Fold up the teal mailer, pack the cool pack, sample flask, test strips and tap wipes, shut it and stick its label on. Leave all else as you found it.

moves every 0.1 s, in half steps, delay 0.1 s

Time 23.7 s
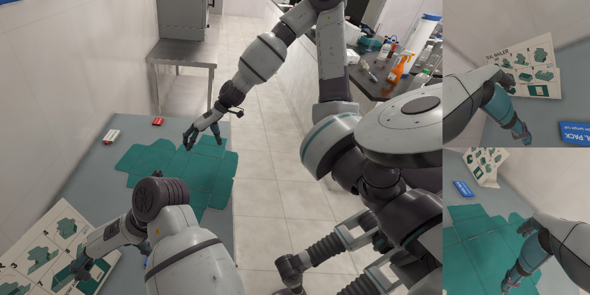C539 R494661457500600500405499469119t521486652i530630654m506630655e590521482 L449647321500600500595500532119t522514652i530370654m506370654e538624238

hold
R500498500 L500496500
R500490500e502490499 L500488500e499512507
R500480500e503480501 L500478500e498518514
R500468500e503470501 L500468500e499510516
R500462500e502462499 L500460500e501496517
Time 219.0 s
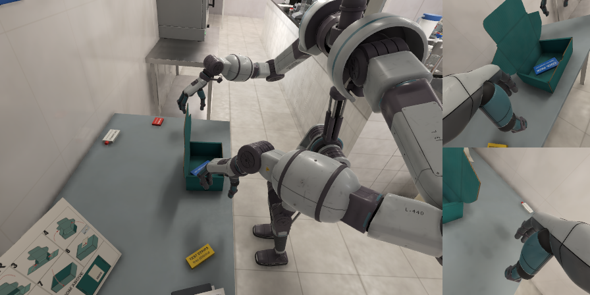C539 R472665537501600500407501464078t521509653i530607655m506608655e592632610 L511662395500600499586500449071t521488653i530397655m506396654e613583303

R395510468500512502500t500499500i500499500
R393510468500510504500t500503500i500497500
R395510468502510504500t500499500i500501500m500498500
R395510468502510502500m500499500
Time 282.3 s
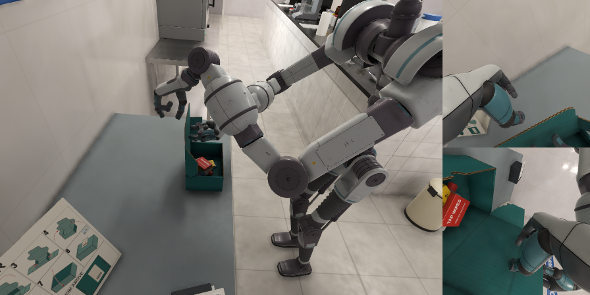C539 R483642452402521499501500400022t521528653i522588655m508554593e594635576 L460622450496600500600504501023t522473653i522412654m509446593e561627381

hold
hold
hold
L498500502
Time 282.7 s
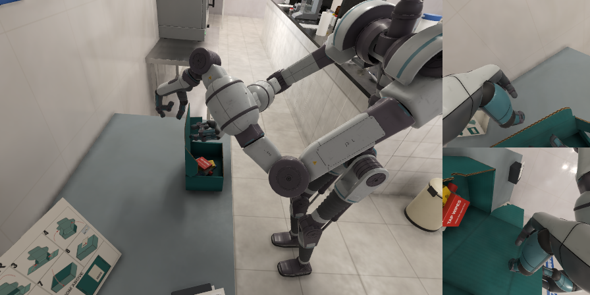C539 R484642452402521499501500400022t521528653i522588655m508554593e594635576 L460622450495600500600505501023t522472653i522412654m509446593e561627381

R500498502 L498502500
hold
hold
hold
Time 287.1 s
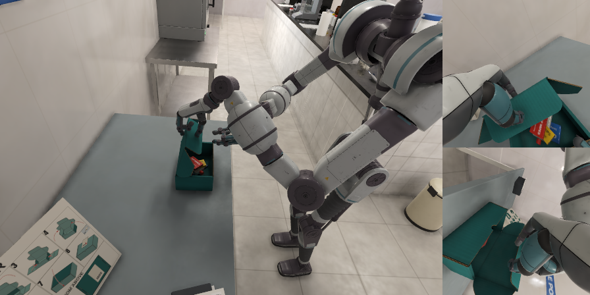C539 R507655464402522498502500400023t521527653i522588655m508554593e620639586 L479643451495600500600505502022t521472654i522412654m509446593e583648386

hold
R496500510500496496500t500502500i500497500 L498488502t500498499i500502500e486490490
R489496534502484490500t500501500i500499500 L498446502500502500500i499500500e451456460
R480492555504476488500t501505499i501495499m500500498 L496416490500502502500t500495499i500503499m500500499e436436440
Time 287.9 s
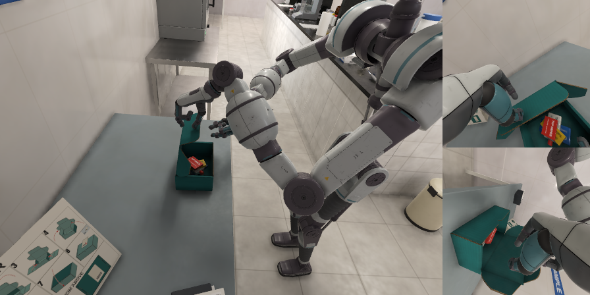C539 R503655476407532481521502402019t521530653i523585655m508555593e608614603 L478627443491600499600509501012t522464652i523418653m509446589e575639374

R491498534502486490500t500502500i500497500m501500500 L506494450500500506500t499504501i499496501m500500504
R489496530502486492500t500498501i500502501m500500501 L504494452500500506500t500499500i500502500m500500502
R489496530502486492500t500500501 L504496452500500504500t500503501i500500501m500500501
R489498530502486492500 L506496452500500504500t500502501
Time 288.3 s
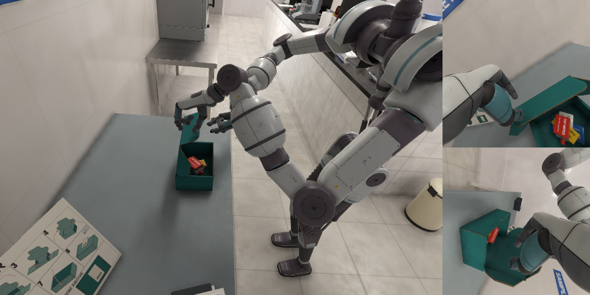C539 R502654482411537472531502405017t521531653i523583655m509554593e600596610 L479625433487599499599513501013t522465652i523417654m509446592e579639366

R491498528502488492500 L505496454502500506500
R491498528502488492500 L505494454502500506500t500501500
R493496528502488492500 L505496454500500506500
R491496528502488492500 L503496454
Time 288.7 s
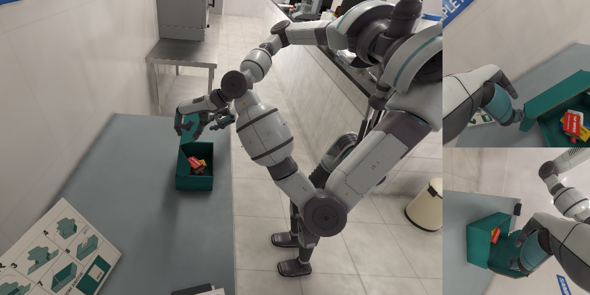C539 R500653487416542465539502408017t521532654i523584655m508554593e594581613 L480624423483599500599517501017t522468653i523415655m509446593e584640358

R489498532502486492500e472436499 L509500460496506506500
R485498542504482490500e474438497 L515504466492512510500
R484496548504480488500e476440495 L521506471488518512500
R487496534504484490500e480456493 L527506479484522513500
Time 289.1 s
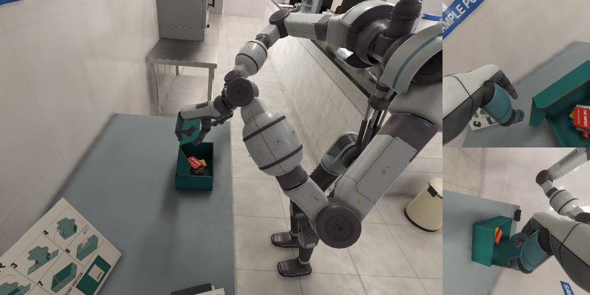C539 R498653494423547457548501413017t521532654i523584655m508554593e589568613 L482624415477597497597523495017t521468653i523415655m509446593e590639350

R494500514 L530514489481528515500
L532518495479530515500
L532516497480530513500
L530514495480530513500
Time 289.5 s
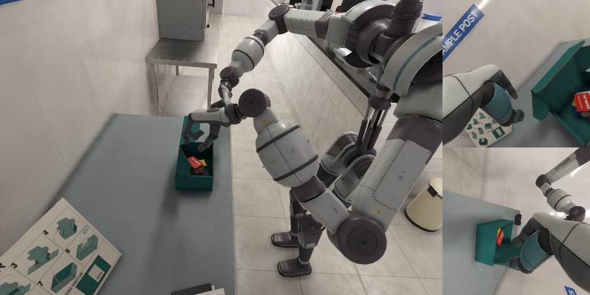C539 R497653497426550454553500415017t521532654i523584655m508554593e586562612 L488626412465593488591530472017t521468653i523415655m509446593e599637339

L530516497480532513500e542474437
L532518497479532515500e542470437
L532518495479530515500e544470441
L532516493480530513500
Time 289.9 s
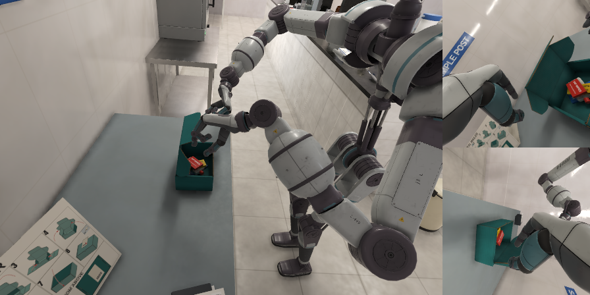C539 R497653497427550454553500415017t521532654i523584655m508554593e586562612 L494629411453586483579533448017t521468653i523415655m509446593e608632327

L530514493480530513500
L530518495480532513500
L530518495479532515500
L530518493479530515500
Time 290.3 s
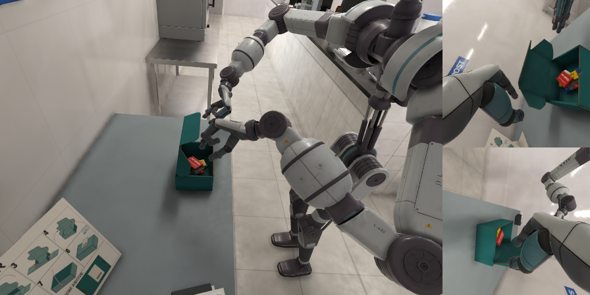C539 R497653497426550454553500415017t521532654i523584655m508554593e586562612 L499632410440578481562531428017t521468653i523415655m509446593e616625316

L532518493480530513500
L530516493480530513500
L530518493480532513500
L530518491478532513500
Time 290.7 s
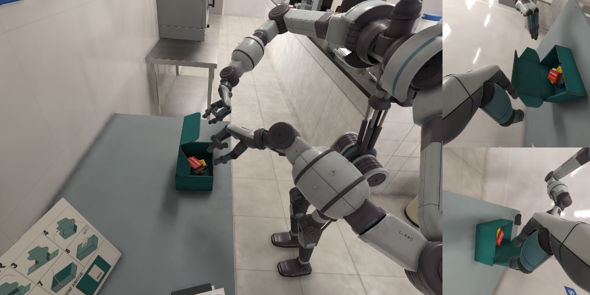C539 R497653497426550454553500415017t521532654i523584655m508554593e586562612 L505635409429568484542524412017t521468653i523415655m509446593e623616306

L530516491477530515500
L528516491480530513500
L528518491480530513500
L526516491480532513500
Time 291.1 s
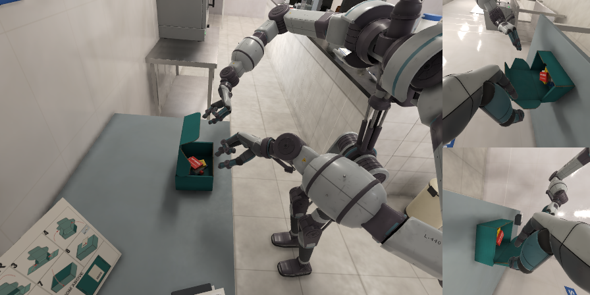C539 R497653497426550454553500415017t521532654i523584655m508554593e586562612 L511638408419558490520512403017t521468653i523415655m509446593e628604298

L524520493482532513500
L508516492486528510500
L494516494494522504500
L484514493498520500500
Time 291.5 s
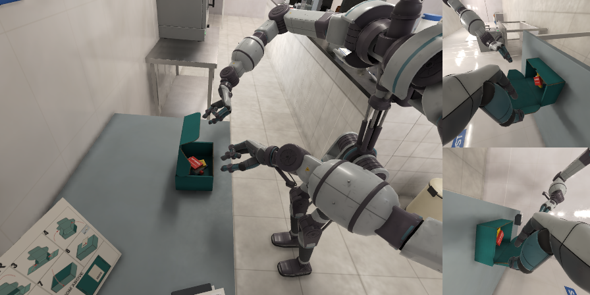C539 R497653497426550454553500415017t521532654i523584655m508554593e586562612 L515641407413550501499500400017t522468653i523415655m509446593e629593293

L482514493498518500500
L484510493500516500500
L490510498500512498500
L494506500500508498500
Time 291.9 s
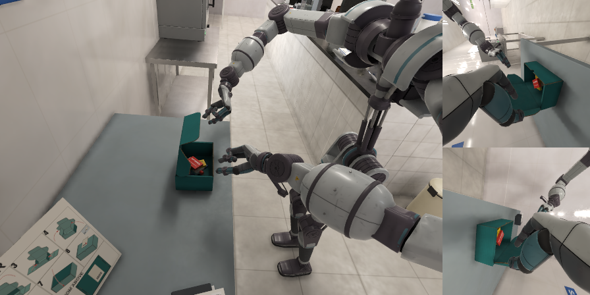C539 R497653497426550454553500415017t521532654i523584655m508554593e586562612 L511644406414550511487500401017t522468653i523415655m509446593e624584291

L494504500500506498500
L494504498500506500500
L494504500500506500500
L496506504500508498500
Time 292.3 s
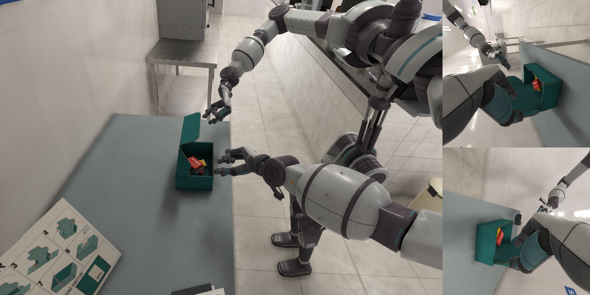C539 R497653497426550454553500415017t521532654i523584655m508554593e586562612 L510645406415550515482500402017t522468653i523415655m509446593e620578291

L494504506502508498500
L492504500500506500500
L492506496
L494506502500504500500
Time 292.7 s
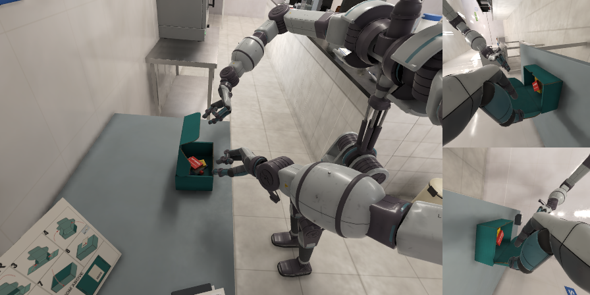C539 R497653497426550454553500415017t521532654i523584655m508554593e586562612 L509646406415550519478500402017t522468653i523415655m509446593e614570291

L496504510502506500500
L494504506502508500500e444428514
L492506494498506498500e443418516
L485506483498506500500e439410522
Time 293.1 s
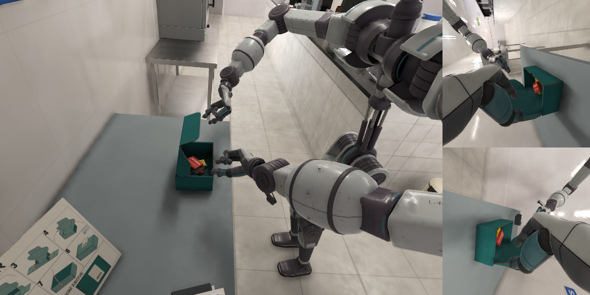C539 R497653497426550454553500415017t521532654i523584655m508554593e586562612 L508646407416549523474501403017t522468653i523415655m509446593e607562292

L481512483498512500500e427408534
L474514487498518498500e425420542
L474518493498522498500e431444542
L468522493498528498500e437470540
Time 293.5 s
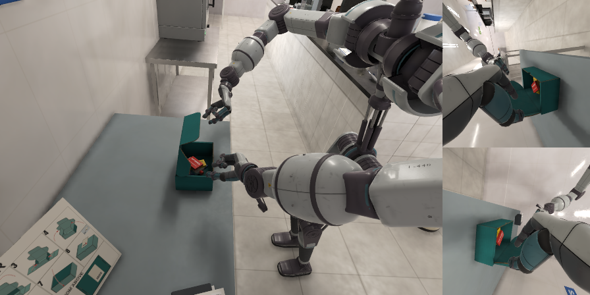C539 R497653497426550454553500415017t521532654i523584655m508554593e586562612 L504648405419549531465500406017t522468653i523415655m509446593e593545298

L460530491498534498500e435490542
L466524493500528498500e449498536
L482514497500514498500e471502521
hold
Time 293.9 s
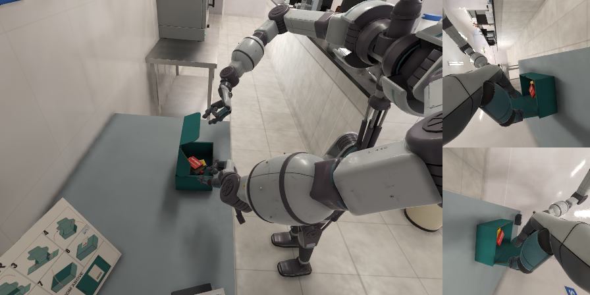C539 R497653497426550454553500415017t521532654i523584655m508554593e586562612 L497653404427550546447500415017t522468653i523415655m509446593e581541306

hold
hold
hold
R500502500
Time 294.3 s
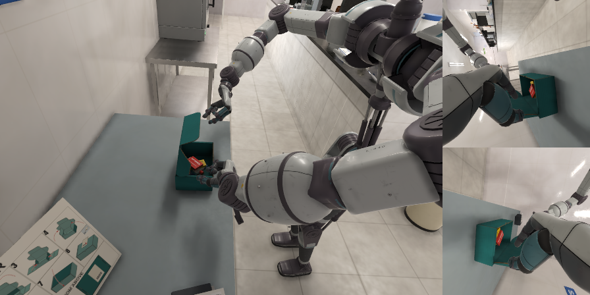C539 R497652497426550454553500415017t521532654i523584655m508554593e586562612 L497653404427550546447500415017t522468653i523415655m509446593e580541307

hold
hold
hold
R498500498 L498500502
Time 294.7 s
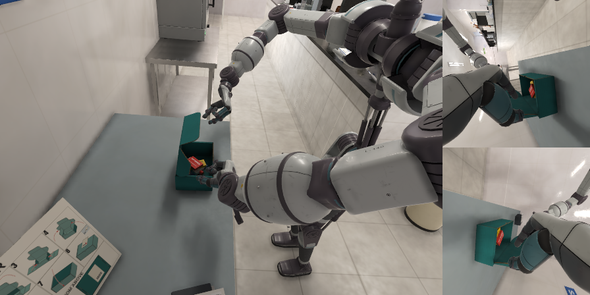C539 R497653497426550454553500415017t521532654i523584655m508554593e586562612 L497653404427550546447500415017t522468653i523415655m509446593e580541307

R482504491502500502500 L482504507498500504500e494514504
R464508485502498506500 L463508517496500508500e490528506
R455510481504498508500 L455510519496500508500e486536508
R453510480504500508500 L453510521496500508500e486536510
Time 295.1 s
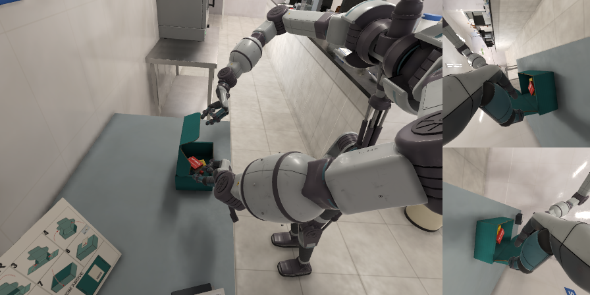C539 R493654495426548454554502416017t521532654i523584655m508554593e583563610 L493654406425549545447497415017t522468653i523415655m509446593e579544308

R455506479504500506500 L455506523496500508500e486534512
R457502479504500506500 L459502527498500506500e484532513
R461502473 L463502531498498504500e484532513
R467500467500502502500 L469500535500494502500e490534508
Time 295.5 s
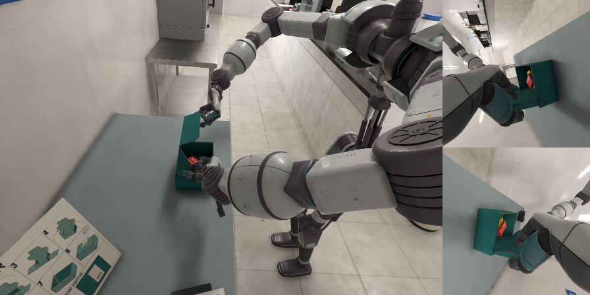C539 R483655491424546455554507416017t521532654i523584655m508554593e576565605 L483655411423547544447493416017t522468653i523415655m509446593e575550310

R479496465498514502500 L487496536502482502500
R501500468496526500500 L509500530504470500500
R513500474496528500500 L519500523504468500500
R515496482496526502500 L515496517504474502500
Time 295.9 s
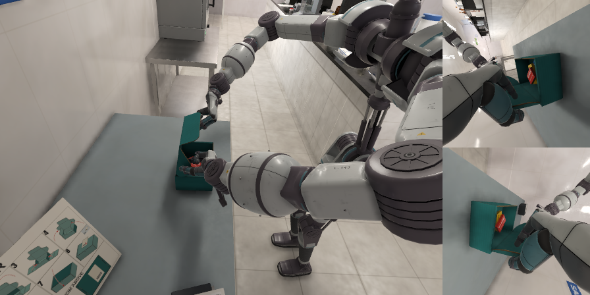C539 R480655484419546463544505410017t521532654i523584655m508554593e573569602 L481655417418546533460494409017t522468653i523415655m509446593e576560310

R511498484496522502500 L511498516504478502500
R508504486496522500500 L507504516504478500500
R505502484496520500500 L505502518504480500500
R507502484498520502500 L507502516504480502500
